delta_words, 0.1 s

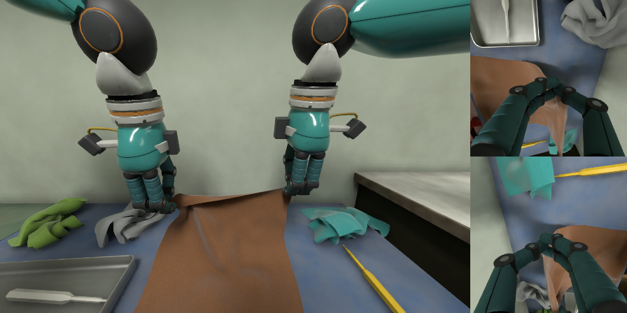R 107 134 280, 0 98 22, 1 22 -98, 0, tips 0 -10 143, 12 -5 144, -12 -4 144. L -121 152 252, 0 98 22, 1 -22 98, 0, tips 0 16 143, 12 8 142, -12 5 144. Base. Head 0 14. Camera 1094, 0 25 97, 100 0 0

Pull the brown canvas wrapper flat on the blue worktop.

R right 1 down 14 away 17 tipaway 1t500512494i500489494m500491495 L left 1 down 13 away 15 tipaway 1t500485493i500506497m500511494 E500500
